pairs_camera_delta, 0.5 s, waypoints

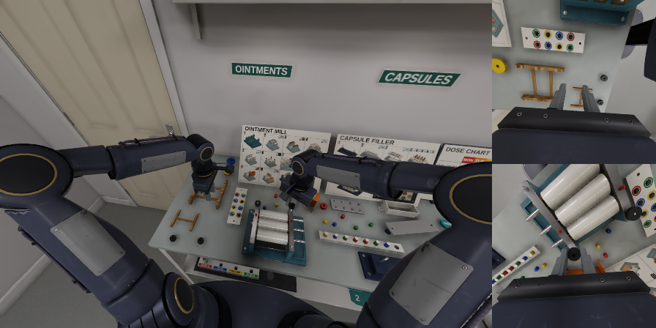R 177 158 647, 0 72 69, -76 -45 47, 24. L -137 114 649, 0 72 69, -18 68 -71, 31. Base. Camera 707, 0 -72 -69

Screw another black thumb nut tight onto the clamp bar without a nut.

R: position x=+5 y=+0 z=+7 grip=-24 | L: position x=+0 y=+0 z=+0 | base forward=+0 left=+0 turn_left=+0.0
